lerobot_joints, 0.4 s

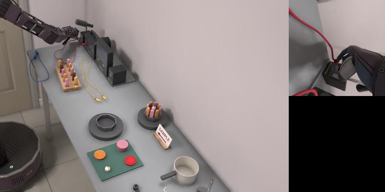R joints 43 25 -63 54 33 -14 -37, 650 -147 47, 64 -31 -70, 44 90 0, 3, tips 16 28 90, 16 48 92, 5 38 53, -9 36 47, -18 35 43. Torso joints 833. Base. Camera -884 -1508 1295, 68 35 -64, 54 -84 11
{"j1.pos": 43.2, "j2.pos": 24.5, "j3.pos": -63.1, "j4.pos": 54.1, "j5.pos": 33.3, "j6.pos": -13.9, "j7.pos": -36.9, "grip.pos": 3, "thumb_x.pos": 15.6, "thumb_y.pos": 27.6, "thumb_z.pos": 90.2, "index_x.pos": 16.2, "index_y.pos": 48.0, "index_z.pos": 91.9, "middle_x.pos": 5.5, "middle_y.pos": 37.6, "middle_z.pos": 52.8, "ring_x.pos": -8.9, "ring_y.pos": 35.9, "ring_z.pos": 46.9, "little_x.pos": -18.4, "little_y.pos": 35.0, "little_z.pos": 42.7, "t1.pos": 833.4, "forward.pos": 0.0, "left.pos": 0.0, "turn_left.pos": 0.0}

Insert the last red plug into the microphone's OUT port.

{"j1.pos": 44.7, "j2.pos": 24.4, "j3.pos": -65.7, "j4.pos": 52.0, "j5.pos": 36.1, "j6.pos": -12.4, "j7.pos": -37.7, "grip.pos": 0, "thumb_x.pos": 15.6, "thumb_y.pos": 38.1, "thumb_z.pos": 85.6, "index_x.pos": 17.4, "index_y.pos": 37.2, "index_z.pos": 85.8, "middle_x.pos": 5.5, "middle_y.pos": 37.6, "middle_z.pos": 52.7, "ring_x.pos": -8.6, "ring_y.pos": 35.7, "ring_z.pos": 47.0, "little_x.pos": -17.9, "little_y.pos": 34.3, "little_z.pos": 43.5, "t1.pos": 833.4, "forward.pos": 0.0, "left.pos": 0.0, "turn_left.pos": 0.0}
